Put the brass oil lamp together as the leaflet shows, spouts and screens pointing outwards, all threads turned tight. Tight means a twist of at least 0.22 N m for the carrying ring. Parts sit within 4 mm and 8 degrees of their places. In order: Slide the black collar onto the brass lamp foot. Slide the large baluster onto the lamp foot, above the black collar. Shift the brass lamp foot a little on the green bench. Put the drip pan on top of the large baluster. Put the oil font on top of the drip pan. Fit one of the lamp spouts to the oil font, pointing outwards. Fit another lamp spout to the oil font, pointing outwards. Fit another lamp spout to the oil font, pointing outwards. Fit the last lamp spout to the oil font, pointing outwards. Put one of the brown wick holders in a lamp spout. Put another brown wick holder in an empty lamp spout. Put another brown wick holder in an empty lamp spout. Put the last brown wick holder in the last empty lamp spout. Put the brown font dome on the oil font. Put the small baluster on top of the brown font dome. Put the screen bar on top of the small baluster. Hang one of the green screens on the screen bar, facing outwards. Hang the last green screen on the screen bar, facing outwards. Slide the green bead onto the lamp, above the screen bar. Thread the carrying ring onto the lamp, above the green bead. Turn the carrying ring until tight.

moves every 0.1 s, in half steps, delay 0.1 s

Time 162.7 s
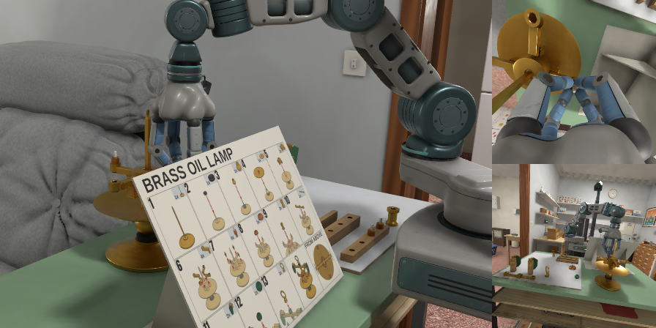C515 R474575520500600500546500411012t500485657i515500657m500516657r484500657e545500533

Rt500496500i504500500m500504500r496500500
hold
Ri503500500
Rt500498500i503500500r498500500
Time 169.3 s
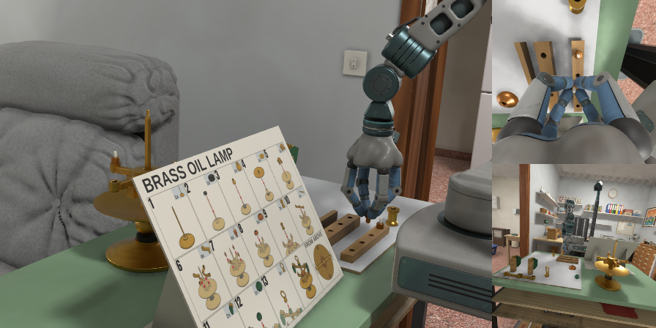C515 R566600557500600501519501402010t500486657i515500657m500516657r485500657e613484541

R411438529498546498500
R397444528500560498500
R392450525502566500500
R389456518500570500500
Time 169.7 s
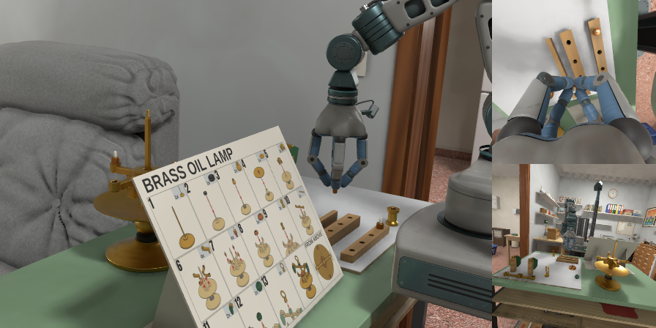C515 R546587563500600500482500402010t500486657i514500657m500515657r485500657e607484545

R384460513500570500500e419524521
R382462506500570500500e416528518
R384464498500570500500
R382468494500570500500
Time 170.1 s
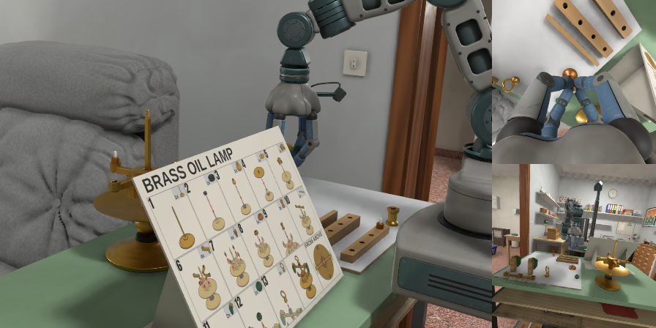C515 R522578565501600500436501423010t500486657i514500657m500515657r485500657e590488549

R382470487502570500500
R384472480502570500500
R385474472500568500500
R386476468500562500500
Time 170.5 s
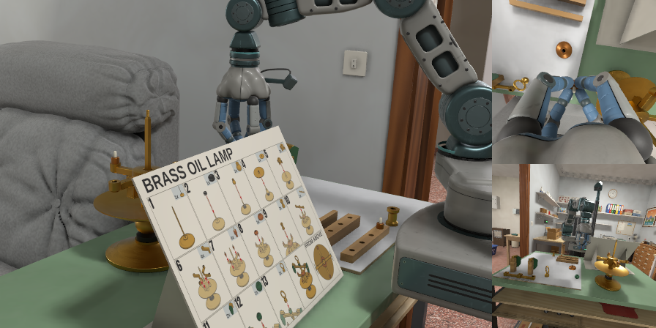C515 R497571561502600500406502466010t500486657i514500657m500515657r485500657e569494551

R392478463500556500500
R405484460502540502500m499487493
R421492461502524502500
R445500471500512502500e447524488
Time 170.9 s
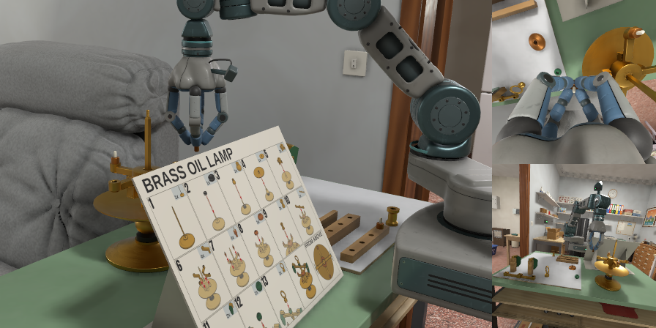C515 R475567553502600499400502501010t500486657i514500657m500515657r485500657e548500548

R464506479e469518493
R484506490e486510497
hold
hold
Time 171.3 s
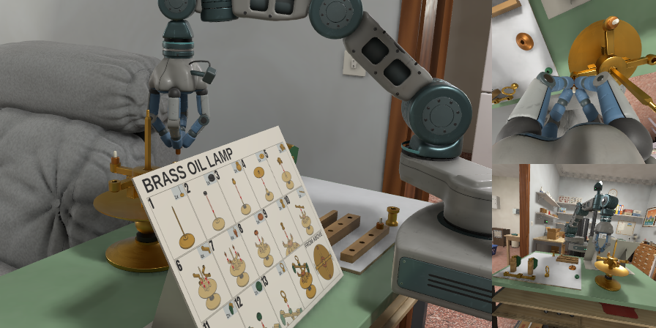C515 R469568549502600499400502505010t500486657i514500657m500515657r485500657e540504546

hold
hold
hold
R500504500i489501494m499487493
R500510500m499487493
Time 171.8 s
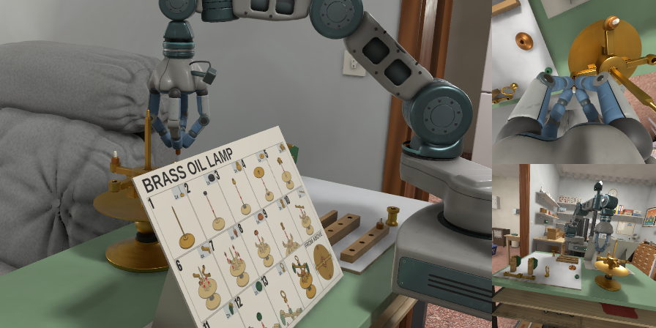C515 R469568549501600499400501505010t500486657i514500657m500515657r485500657e540504546

R500512500m499487493r513501493
R500510500m499487493
R500510500m499487493
R500512500m499487493
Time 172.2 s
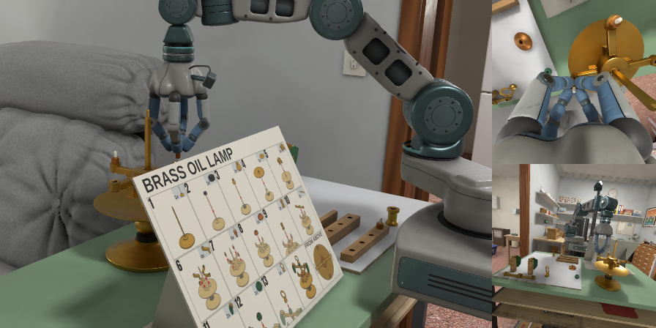C515 R469570549501600499400501504010t500486657i514500657m500515657r485500657e540504546

R500512502m499487493
R500510502m499487493
R500510500m498487493
R498510500m498487493r513501493
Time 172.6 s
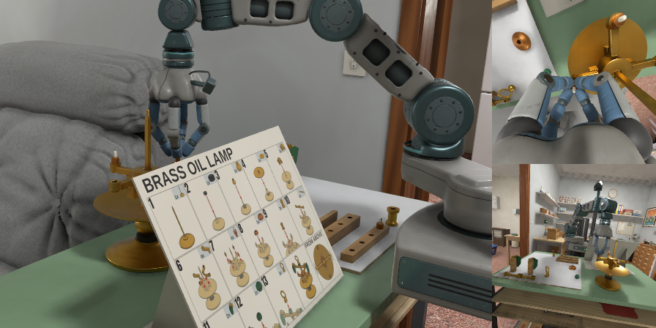C515 R469573550501600499400501504010t500486657i514500657m500515657r485500657e540505546

R498512502m498487493r513501493
R498510502m498487493r513501493
Rm498487493r513501493
Rm498487493r513501493
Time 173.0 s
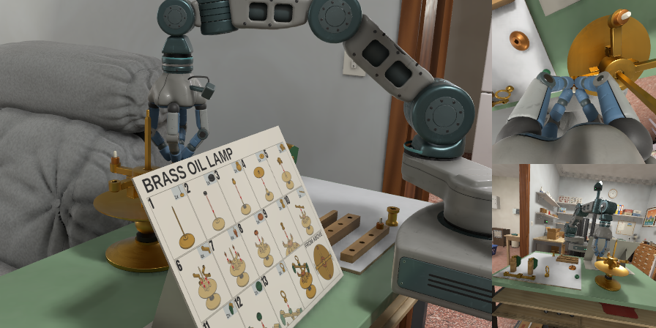C515 R468575550501600499400501504010t500486657i514500657m500515657r485500657e540506546

Ri489501495m498487493r513501493
Ri489501495m498487493r513501493
Rt500504498i493500497m499492496r508500496
Rt500501499i499500499m500499499r501500499
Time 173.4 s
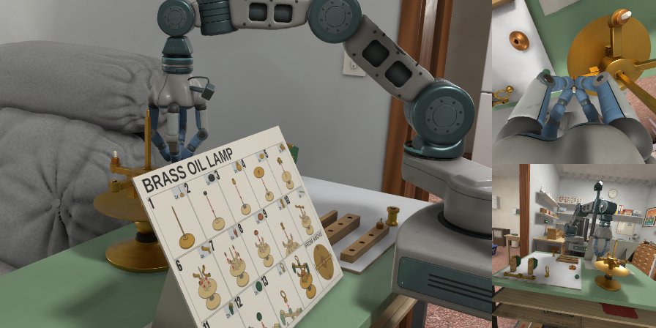C515 R468575550501600499400501504010t500486657i515500657m500515657r485500657e540506546

Rt500498500i502500500m500502500r498500500
Rt500496500i504500500m500504500r496500500
Rt500496500i504500500m500504500r496500500
Rm500502500
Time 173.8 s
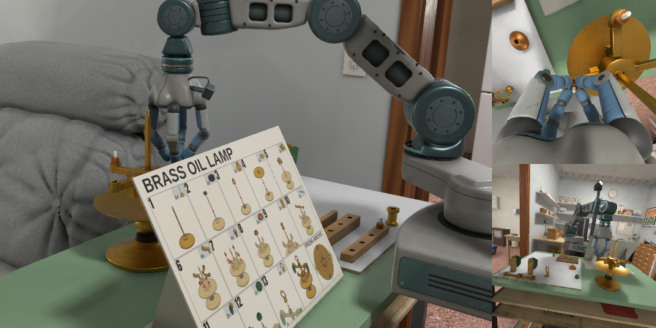C515 R468575550501600499400501504017t500483657i518500657m500518657r482500657e540506546

Rt500498500m500501500
Rt500498500i501500500m500501500
R500494500i501500500r499500500
R500480500i501500500
R504460501500502500500i501500500
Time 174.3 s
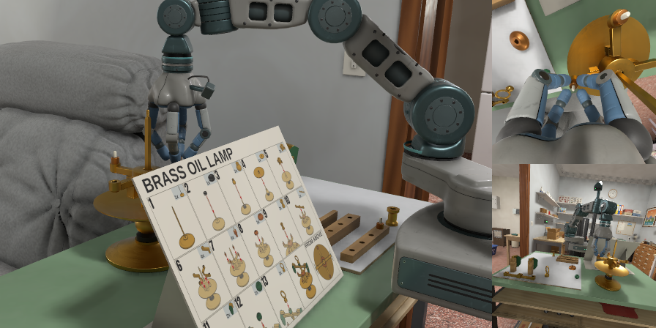C515 R468574550501600499400501504022t500479657i520500657m500521657r479500657e540506546

R514436503500506500500
R536420504500518500500
R570420510502540500500
R599432514500558500500
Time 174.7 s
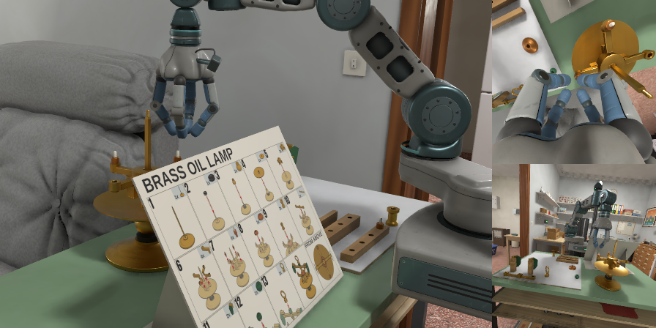C515 R474560550501600499401501515022t500479657i521500657m500521657r479500657e543500546

R617452516500568500500
R623474518500574498500
R627494519500576498500
R627508519500576498500
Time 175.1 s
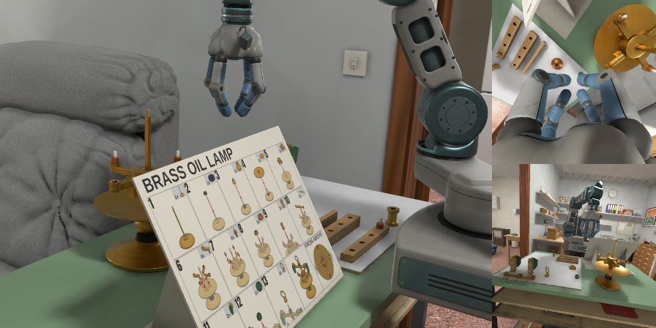C515 R498551554500600500421500562023t500479657i521500657m500521657r479500657e567488547

R627522519498576498500
R623534518498570500500
R621544517500558500500
R617552516500542498500
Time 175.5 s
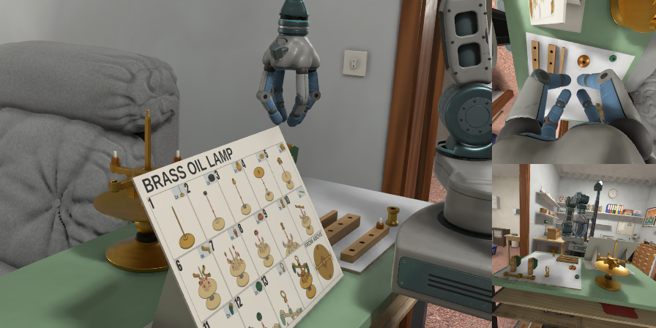C515 R525557559499600500464499593023t500479657i521500657m500521657r479500657e593482547

R611560517498522498500
R607568516
R603574515
R599578514
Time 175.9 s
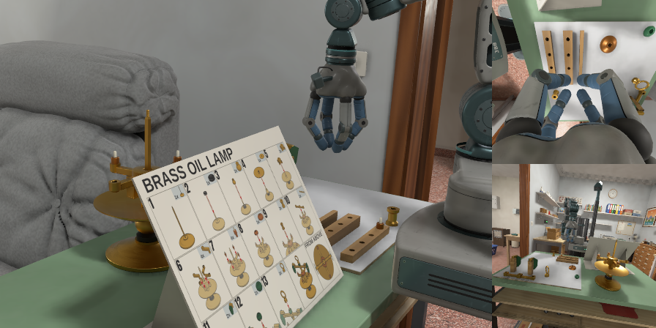C515 R549571562500600500478500598023t500479657i521500657m500521657r479500657e613481544

R593584513
R585584513
R573578513
R555568509e499508496
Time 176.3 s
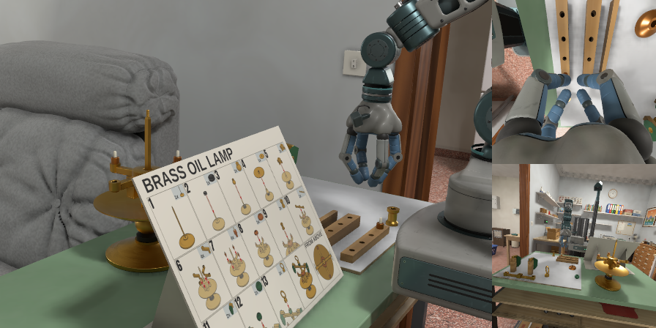C515 R570591566500600500478500597023t500479657i521500657m500521657r479500657e621481542

R536550504e495512497
R520532501e495510497
R503514503e496504499
hold
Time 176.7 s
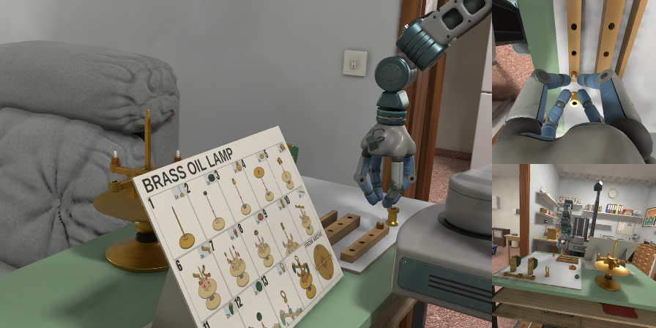C515 R576599567500600500478500597023t500479657i521500657m500521657r479500657e620483541

hold
hold
R500512500i499500500m500498500r501500500
R502528498t500504498i494500497m500494497r506500497
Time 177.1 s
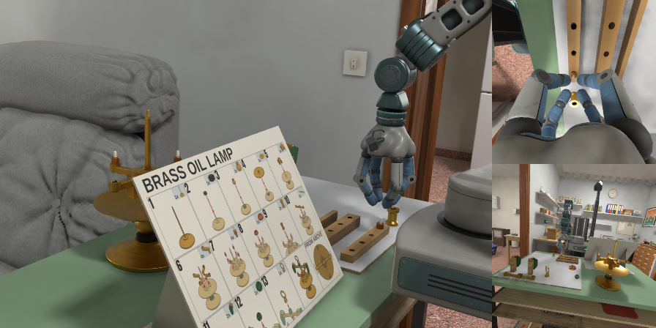C515 R575599567500600500478500597022t500479657i521500657m500521657r479500657e620483541

R502544498t500501500i498500499m500498499r502500499
R500550500t500504499i494500498m500494498r506500498e465518517
R500544500t500505498i491500496m500491496r509500496e473518512
R500530498t500506497i491500496m500491496r509500496
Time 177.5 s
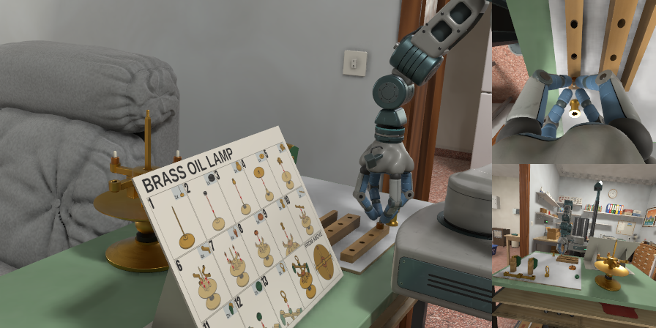C515 R576609566501600500478500598014t500482656i516500655m500515655r484500655e614485545

R500514500t500496502i506500503m500507503r494500503
Ri510500505m500510505r491500505
Rt500493503i511500505m500511505r489500505
Rt500498501m500505502r494500502
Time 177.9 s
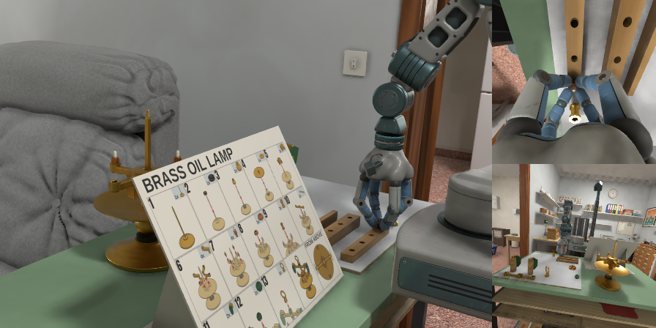C515 R576611566500600500478500597019t500481657i519500657m500518657r482500657e612487546

Rt500504500i496500500m500495500r504500500
Rt500505500
R500500500t500505500i494500500r506500500
Rt500505500i495500500m500494500r505500500
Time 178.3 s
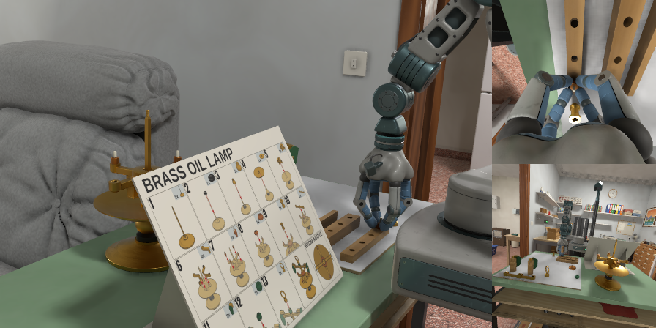C515 R576611566500600500478500597014t500483658i517500658m500516658r483500658e611487546

Rt500501500i497500500m500499500r505500500
Rt500503499i496500498m500496498r504500498
Rt500506496i490500494m500490494r509500494
Rt500510495i486500492m500485492r513500492
R500498500t500509495i486500492r514500492
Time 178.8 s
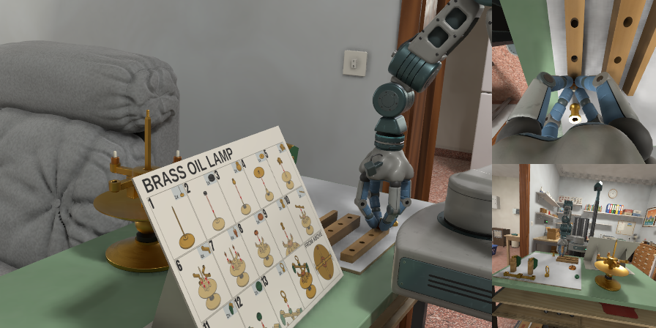C515 R576611566500600500478500597011t500485658i515500658m500515658r485500658e611487546

R500490500r513500493
R500480500
R500468500i487500493
R498456498
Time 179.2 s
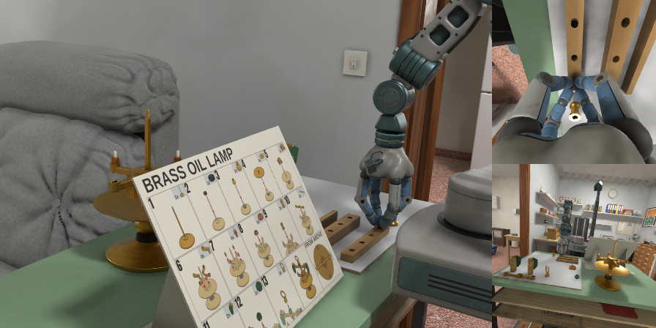C515 R576609566500600500478500597010t500485657i515500657m500515657r485500657e613486545

R495436495500498500500
R492418492500494500500
R485406486500490500500
R478398481500484498500
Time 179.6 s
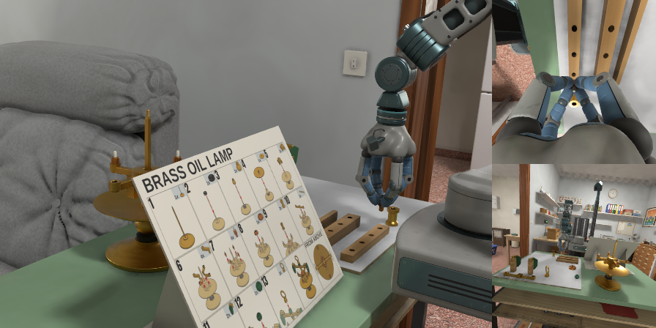C515 R575596565500600500476500597010t500485657i515500657m500515657r485500657e623482539

R469398474498478498500
R460400468498472498500
R453406463500466498500
R448410459500464500500
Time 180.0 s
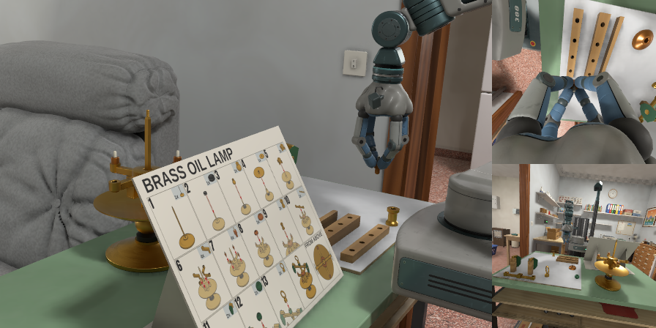C515 R569574560500600501461499592010t500485657i515500657m500515657r485500657e631481536

R440416458498462500500e475498513
R433422454498462498500
R427430451498462498500
R421436451500462500500
